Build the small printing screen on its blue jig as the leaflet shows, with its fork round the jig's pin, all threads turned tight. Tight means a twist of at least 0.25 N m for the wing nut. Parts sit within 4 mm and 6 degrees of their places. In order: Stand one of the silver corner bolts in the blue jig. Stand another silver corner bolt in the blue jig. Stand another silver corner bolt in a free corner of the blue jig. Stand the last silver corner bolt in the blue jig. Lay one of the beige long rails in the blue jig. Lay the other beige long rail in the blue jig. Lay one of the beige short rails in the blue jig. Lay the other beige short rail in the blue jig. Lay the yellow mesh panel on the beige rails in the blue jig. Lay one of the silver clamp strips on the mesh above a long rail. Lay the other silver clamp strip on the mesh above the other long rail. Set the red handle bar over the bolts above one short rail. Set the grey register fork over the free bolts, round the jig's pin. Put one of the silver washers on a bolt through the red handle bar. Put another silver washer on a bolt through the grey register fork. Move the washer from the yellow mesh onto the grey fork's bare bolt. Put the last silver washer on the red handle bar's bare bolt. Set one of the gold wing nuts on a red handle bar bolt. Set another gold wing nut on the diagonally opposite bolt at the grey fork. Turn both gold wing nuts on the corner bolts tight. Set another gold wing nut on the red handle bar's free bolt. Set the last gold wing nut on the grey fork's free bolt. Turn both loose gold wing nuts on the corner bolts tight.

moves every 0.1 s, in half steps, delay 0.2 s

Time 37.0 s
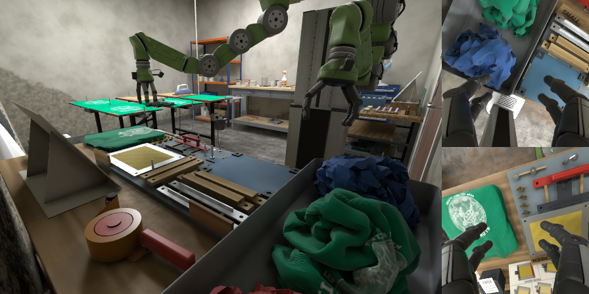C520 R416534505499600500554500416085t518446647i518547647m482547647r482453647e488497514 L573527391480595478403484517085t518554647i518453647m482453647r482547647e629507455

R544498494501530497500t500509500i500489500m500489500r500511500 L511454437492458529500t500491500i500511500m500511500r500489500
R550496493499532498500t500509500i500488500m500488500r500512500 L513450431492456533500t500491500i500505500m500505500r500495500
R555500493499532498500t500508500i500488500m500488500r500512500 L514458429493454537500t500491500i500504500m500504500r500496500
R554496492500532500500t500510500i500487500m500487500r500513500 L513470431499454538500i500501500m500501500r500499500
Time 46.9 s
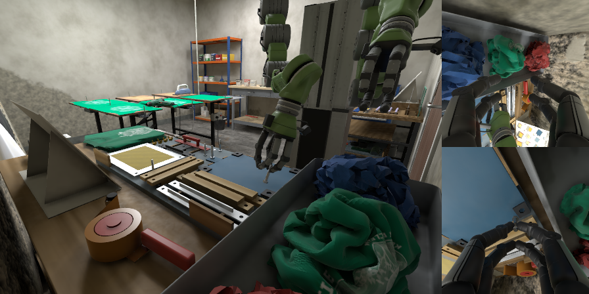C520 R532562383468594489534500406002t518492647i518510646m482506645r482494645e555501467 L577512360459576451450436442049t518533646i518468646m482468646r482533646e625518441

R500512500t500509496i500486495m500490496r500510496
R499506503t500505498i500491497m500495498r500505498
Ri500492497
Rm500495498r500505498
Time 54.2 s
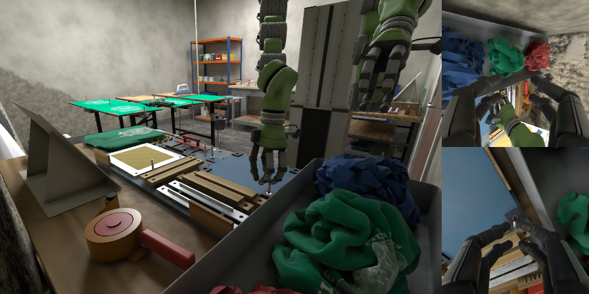C520 R530566381494600495535498407016t518484647i518516647m482514646r482486647e547497460 L577512360458576451450436442049t518533646i518468646m482468646r482533646e623522438

R467466556502520499500r500499500
R450486585502530499500
R437498604501536497500
R434500610501540497500
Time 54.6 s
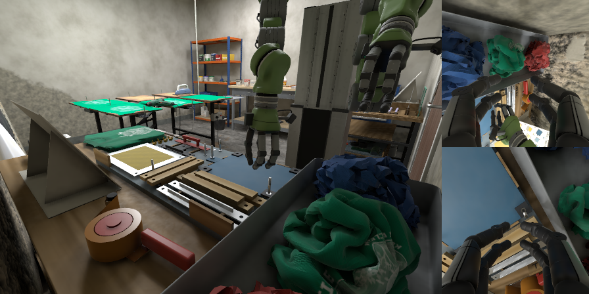C520 R524558391494600496522497402016t518484647i518516646m482515647r482484647e545505469 L577512360458576451450436442049t518533646i518468646m482468646r482533646e623522438

R433502613503542496500
R430500612503542496500
R430500612503542496500
R431500614503542496500
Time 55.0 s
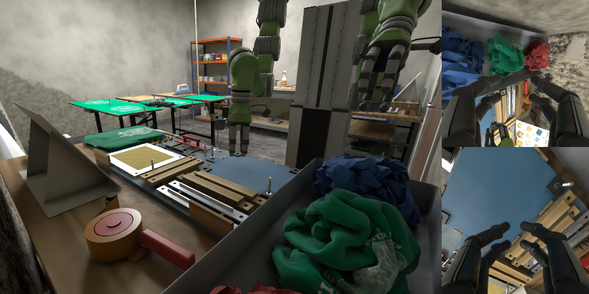C520 R509558415496600497492497400016t518484647i518516646m482515647r482484647e541515485 L577512360458576451450435442049t518533646i518468646m482468646r482533646e623522438

R431502614503542496500
R431502614504542498500
R432502611504540498500
R435500608504538498500
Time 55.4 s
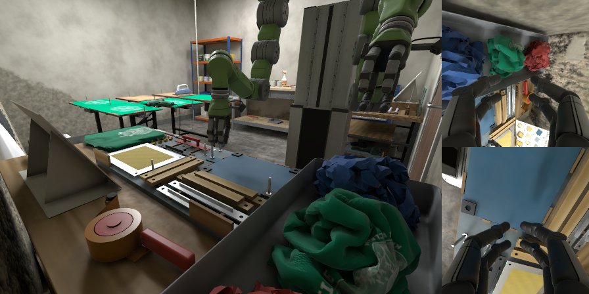C520 R495558438498600498462498407016t518484647i518516646m482515647r482484647e539520498 L577512360458576451450435442049t518533646i518468646m482468646r482533646e623522438

R444500594501536497500
R452502579502530499500
R466508557502522499500
R479514539502514499500
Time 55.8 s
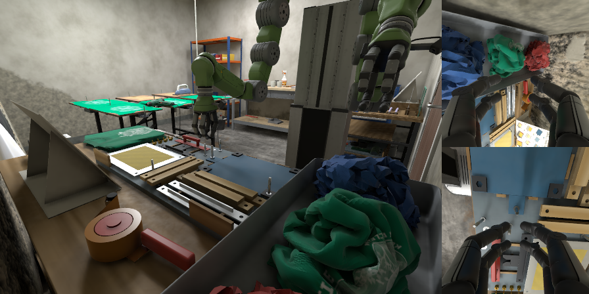C520 R483559458500600499440499420016t518484647i518516646m482515647r482484647e538522506 L577512360458576451450435442049t518533646i518468646m482468646r482533646e623522438

R490518520
R497520508
R501516502
R503508501
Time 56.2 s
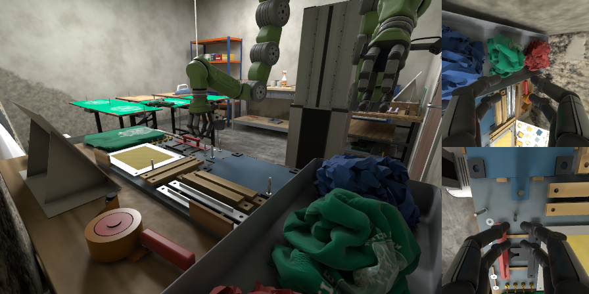C520 R479562463500600499435500424016t518484647i518516646m482515647r482484647e538522508 L577512360459576451450436442049t518533646i518468646m482468646r482533646e623522438

R501502502
hold
hold
hold
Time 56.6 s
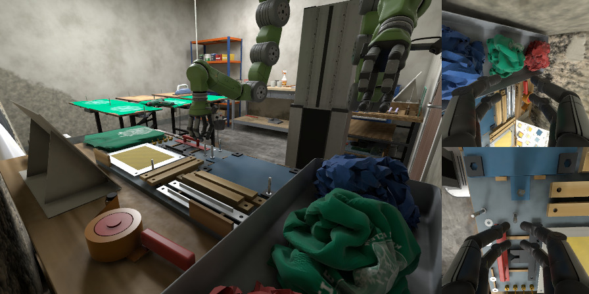C520 R479564463500600500435500424016t518484647i518516646m482515647r482484647e538522508 L577512360459576451450436442049t518533646i518468646m482468646r482533646e623522438

hold
hold
R503498501
hold
R503500501
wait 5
R500514500e496514497 Le493510486
R500528500t500504500i500498501m500497500r500503500
R502530499t500506500i500496501m500495500r500505500
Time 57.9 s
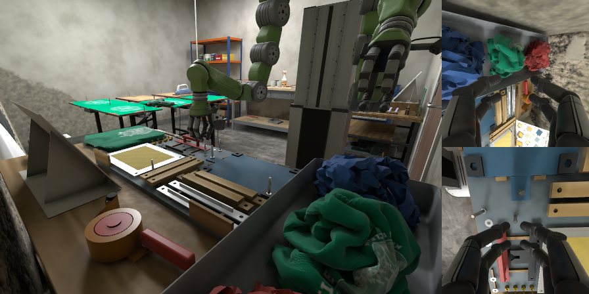C520 R480564463500600500435500424016t518484647i518516646m482515647r482484647e539523508 L577512360459576451450436442049t518533646i518468646m482468646r482533646e623522437

R502522499500500500500t500506500i500495500m500495500r500505500
R504514503t500506500i500494500m500494500r500505500
Rt500506500i500494500m500494500r500505500
R501498502t500501500i500499500m500494500r500505500
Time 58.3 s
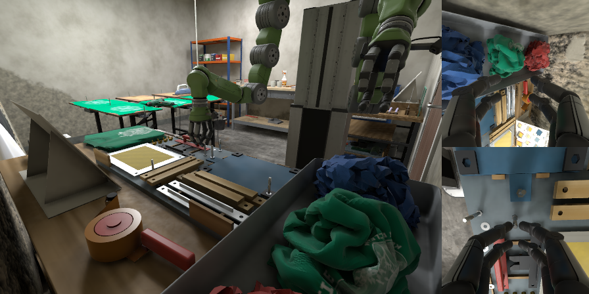C520 R480570463500600500435500424006t518490647i518512647m482511647r482489647e539525509 L577512360459576451450436442049t518533646i518468646m482468646r482533646e623523437

Rt500503498i500496498m500498499r500502499
Rt500507496i500489495m500494496r500506496
Rt500512495i500484493m500488494r500512494
R501496502t500514494i500480491m500485492r500515492
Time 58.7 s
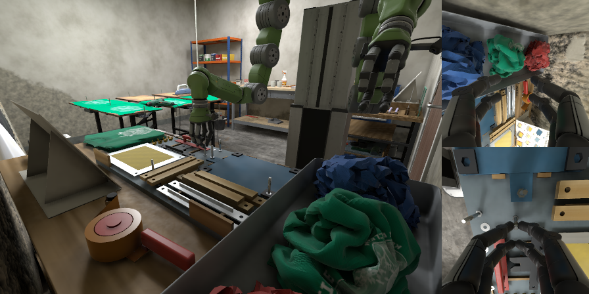C520 R480570463500600500435500424004t518492647i518512647m482506647r482492647e539525509 L577512360459576451450436442049t518533646i518468646m482468646r482533646e623523437

R503482501
R506466499501500502500
R528456489500494504500t500512494
R553456476501488506500
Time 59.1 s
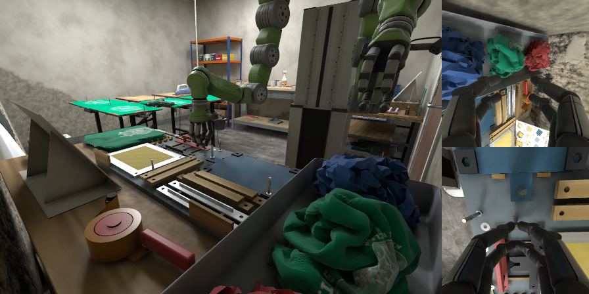C520 R480568463500600500435500424002t518493647i518511647m482505645r482494645e539524509 L577512360459576451450436442049t518533646i518468646m482468646r482533646e623523437

R584472461500482509500
R606490448499478512500
R619498442500476513500
R619498442500474513500
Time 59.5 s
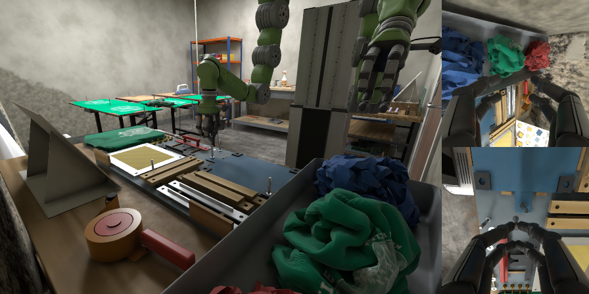C520 R493561456494600500443496418002t518493647i518511647m482505645r482494645e547526510 L577512360459576451450436442049t518533646i518468646m482468646r482533646e623523437

R619500442499474512500
R619502442499474512500
R619500442499474512500
R619500442499474512500
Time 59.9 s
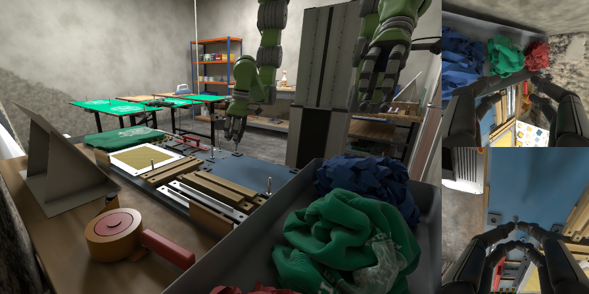C520 R518561443483599498461492408002t518493647i518511647m482505645r482494645e554527512 L577512360459576451450436442049t518533646i518468646m482468646r482533646e623523437

R619500442499476512500
R617500443499476512500
R608498447498476510500
R596500455498478510500
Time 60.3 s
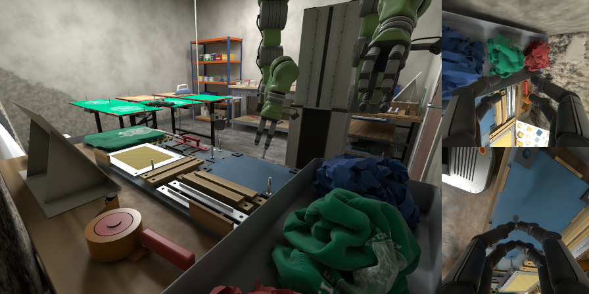C520 R543561430474596494479489403002t518493647i518511647m482505645r482494645e559526505 L577512360459576451450436442049t518533646i518468646m482468646r482533646e623523437

R575504466499484507500
R551508477497488504500
R527514487
R512518497
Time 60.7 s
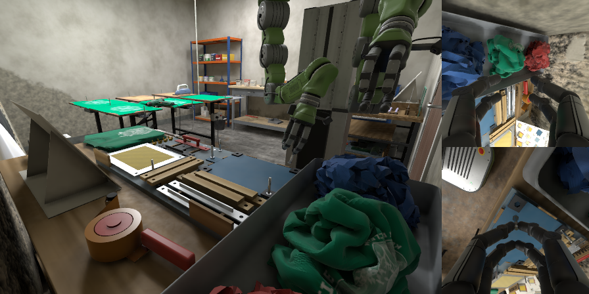C520 R562562421468594490494488401002t518493647i518511647m482505645r482494645e564524499 L577512360459576451450436442049t518533646i518468646m482468646r482533646e623523437

R502514499500498500500
R498508501
hold
hold
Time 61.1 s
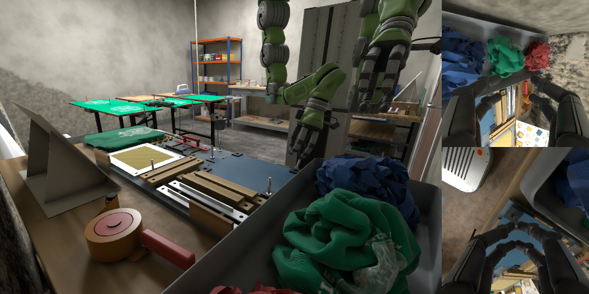C520 R564565419467594489496487401002t518493647i518511647m482505645r482494645e564524499 L577512360459576451450436442049t518533646i518468646m482468646r482533646e623523437

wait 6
R500498504
hold
hold
R499500503
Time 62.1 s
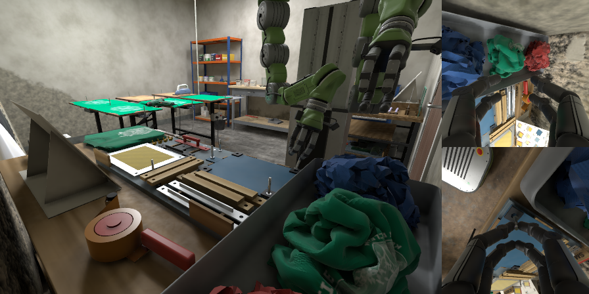C520 R564565420468594489496487401002t518493647i518511647m482505645r482494645e564524499 L577512360458576451450436442049t518533646i518468646m482468646r482533646e623523437

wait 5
R501500506496500502500
R503500510492500502500
R504504507
R502504504
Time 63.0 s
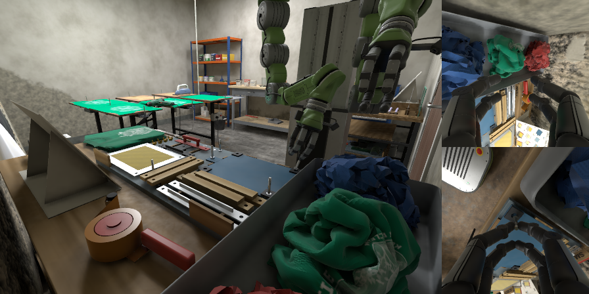C520 R564565420467594487497485401002t518493647i518511647m482505645r482494645e564525501 L577512360458576451450436442049t518533646i518468646m482468646r482533646e623523437

R502502504501500497500
R499500503503500492500
R494500501506500481500
R488500497509500473500
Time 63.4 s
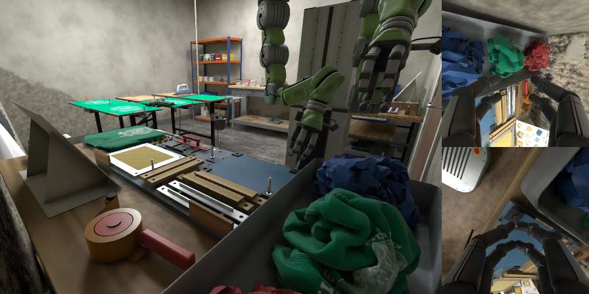C520 R564566420468594486496484401002t518493647i518511647m482505645r482494645e563525501 L577512360458576451450436442049t518533646i518468646m482468646r482533646e623523437

R482502495511500468500
R480504496511500468500
R483506497508500476500
R488506499507500483500
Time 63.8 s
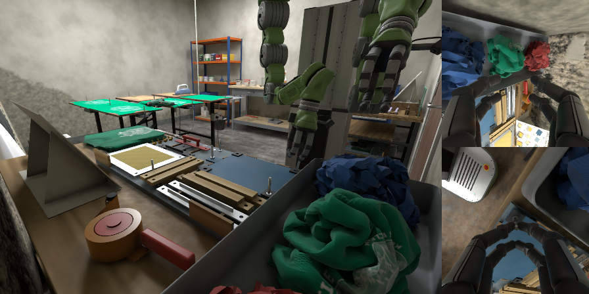C520 R562567419488599493494492400002t518493647i518511647m482505645r482494645e560524498 L577512360458576451450435442049t518533646i518468646m482468646r482533646e623523437

R494504501
R497504504501500497500
hold
hold
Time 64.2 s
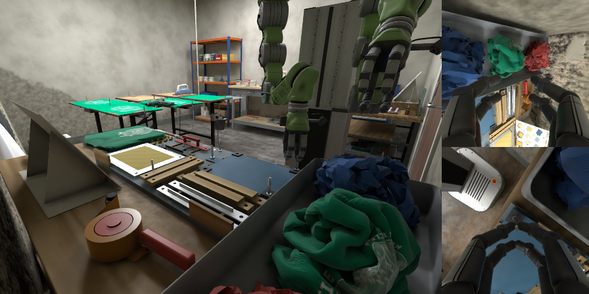C520 R560568419499600497493497400002t518493647i518511647m482505645r482494645e558523496 L577512360458576451450436442049t518533646i518468646m482468646r482533646e623523437

R499494503e502514495 Le493510486
R502488504500500504500
R508488503494500514500
R514490506490500525500
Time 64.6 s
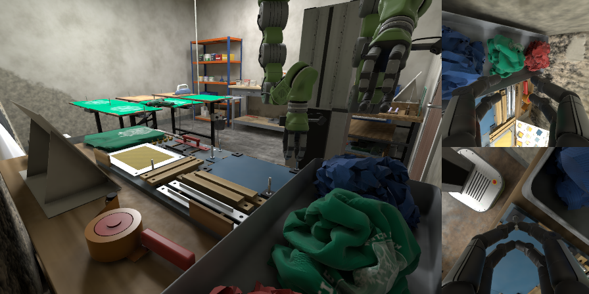C520 R560567419499600497493497400002t518493647i518511647m482505645r482494645e558525495 L577512360459576451450435442049t518533646i518468646m482468646r482533646e622525435

R517496512489500532500
R519494511486500536500
R515498508488500530500
R512498505493500521500
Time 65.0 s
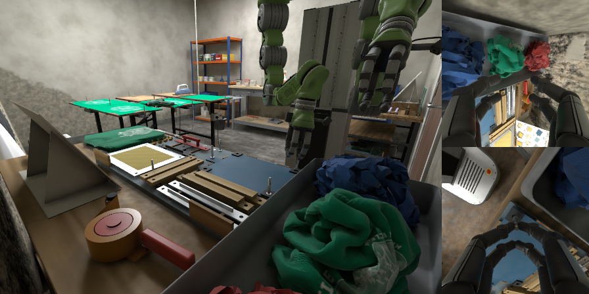C520 R563565420480597490495489401002t518493647i518511647m482505645r482494645e562526500 L577512360458576451450435442049t518533646i518468646m482468646r482533646e622524435

R504500503496500511500
R501500502
hold
hold
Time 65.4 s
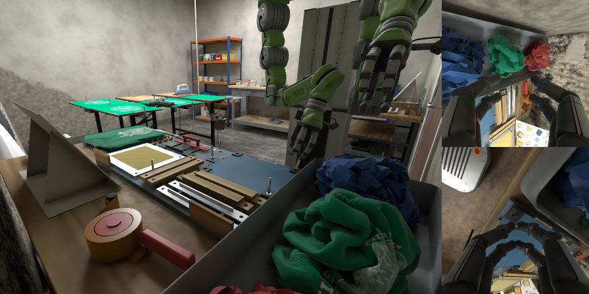C520 R564565420467593486497484401002t518493647i518511647m482505645r482494645e564526501 L577512360459576451450436442049t518533646i518468646m482468646r482533646e622524435

R500498504
hold
hold
hold
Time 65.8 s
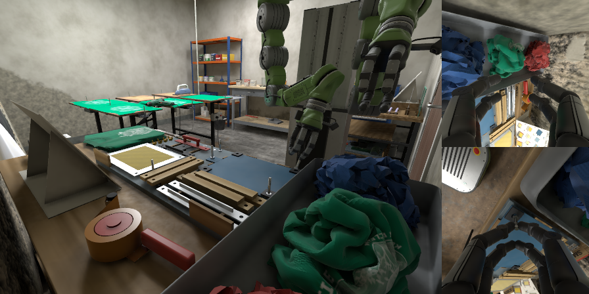C520 R564565420467593486497484401002t518493647i518511647m482505645r482494645e564527501 L577512360458576451450436442049t518533646i518468646m482468646r482533646e622524435

hold
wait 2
R501504502502492504500e501514497 Le494510487
R500508500504486503500
R500506500504490498500
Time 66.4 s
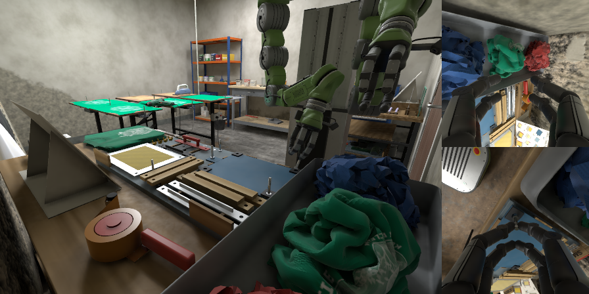C520 R564565420467593486497484401002t518493647i518511647m482505645r482494645e564527501 L577512360458576451450436442049t518533646i518468646m482468646r482533646e622525434

R498500501503496492500
R494502501506498484500
R488500499510500475500
R483502497512500470500
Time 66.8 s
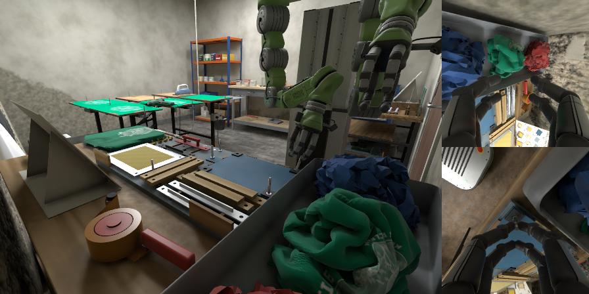C520 R564567420471595486504487401002t518493647i518511647m482505645r482494645e563528500 L577512360458576451450435442049t518533646i518468646m482468646r482533646e621526433

R482504495511500468500
R483506497509500473500
R488504497506500481500
R493502499
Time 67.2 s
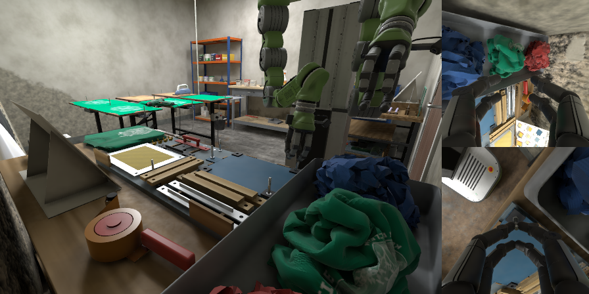C520 R561568419492600494501494400002t518493647i518511647m482505645r482494645e559527496 L577512360458576451450436442049t518533646i518468646m482468646r482533646e621526433

R497500504501500497500
hold
hold
R501500502t500509496i500485493m500489495r500511495
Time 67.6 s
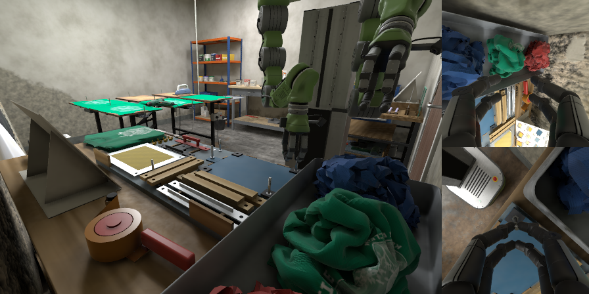C520 R560569419498600497501497400002t518493647i518511647m482505645r482494645e558527495 L577512360458576451450435442049t518533646i518468646m482468646r482533646e621526433

Rt500503499i500495498m500496499r500504499
R499500503t500499500i500501500m500501500r500499500
Rt500499500i500501500m500501500r500499500
Rt500498499i500501499m500502499r500498499
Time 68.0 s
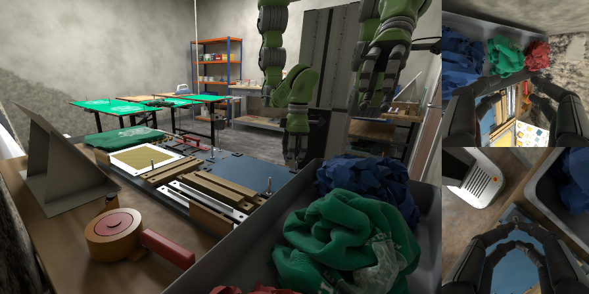C520 R560569419498600497501497400003t518492647i518512647m482506646r482493646e558527495 L577512360459576451450436442049t518533646i518468646m482468646r482533646e621526433

R501496502t500498500i500502500m500502500r500498500
R501482502t500494500i500505500m500506500r500494500
R497466504t500494500m500507501r500494501
R488454512500504500500i500502500m500506501r500495501
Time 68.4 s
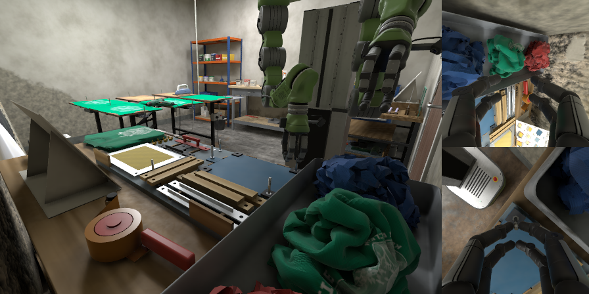C520 R560568419498600497501497400008t518490647i518514647m482508646r482491645e558527495 L577512360458576451450436442049t518533646i518468646m482468646r482533646e621526433

R476452523500508500500m500504501
R451468546500516500500i500499499r500498500
R424488568502524499500
R407498583502528499500m500501500r500499500
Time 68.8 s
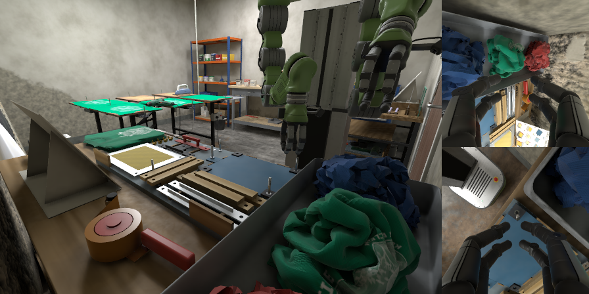C520 R556559422498600496497496400017t518484647i518517647m482515647r482485646e557527497 L577512360458576451450436442049t518533646i518468646m482468646r482533646e621526433

R402500590502530499500e489486572 Le499502498
R401502589502532499500e496480569 Le499504498
R401502589503532501500e500476560 Le499502498
R401502589503532501500e507476550 Le499502498
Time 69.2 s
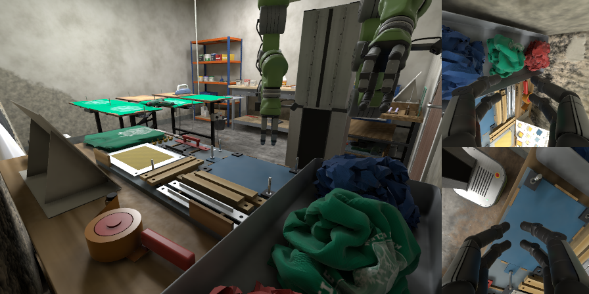C520 R537558439499600497476497403016t518484647i518516646m482516647r482484646e554524512 L577512360458576451450435442049t518533646i518468646m482468646r482533646e621526433

R401500589503532501500e508476539 Le499502498
R401500589503532501500
R404502585503530501500
R413500576503526501500
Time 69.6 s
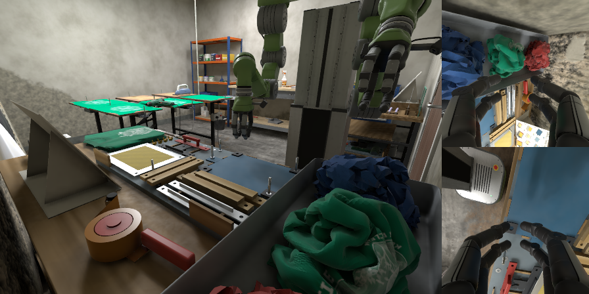C520 R516558458500600498454498411016t518484647i518516646m482516647r482484646e556520521 L577512360458576451450435442049t518533646i518468646m482468646r482533646e621526433

R426502567503522501500
R446506549503516501500
R465512533504512503500
R484518517
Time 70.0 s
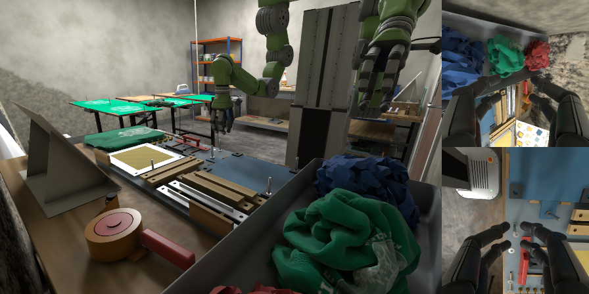C520 R498559473500600499439500421016t518484647i518516646m482516647r482484646e554519521 L577512360458576451450435442049t518533646i518468646m482468646r482533646e621526433

R495522507501502502500
R499516503
R501510502
hold
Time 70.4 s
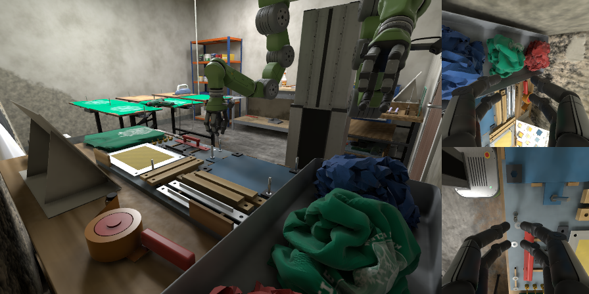C520 R495563476500600500436500423016t518484647i518516646m482516647r482484646e554521521 L577512360459576451450436442049t518533646i518468646m482468646r482533646e621526433

hold
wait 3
R503500501
hold
hold
